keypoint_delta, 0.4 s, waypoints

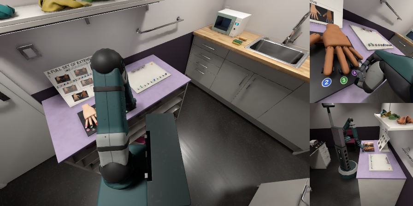R -190 758 555, -23 97 5, 23 0 97, 0, tips 18 34 106, 19 54 108, 6 44 69. Base. Head -94 52. Camera 781, 0 78 62, 100 0 0

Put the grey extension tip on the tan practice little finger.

R501454504497500494500501503t500500499i500498499m500500500 B500500500
